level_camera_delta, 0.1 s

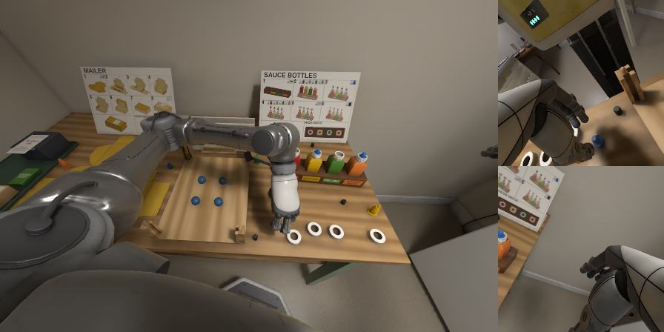R 573 283 234, 0 100 0, 33 0 94, 104, tips 9 -10 133, 25 112 135, 6 113 135, -11 113 131. L 78 465 210, 0 100 0, -13 0 99, 32, tips 15 -26 134, 25 -74 136, 7 -75 136, -11 -44 71. Base. Camera 530, 0 75 66, 100 0 0

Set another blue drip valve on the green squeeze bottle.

R500500500500500500500m500500500 L500512499500502500499t500500500i500501500m500500500r500500500 B500500500
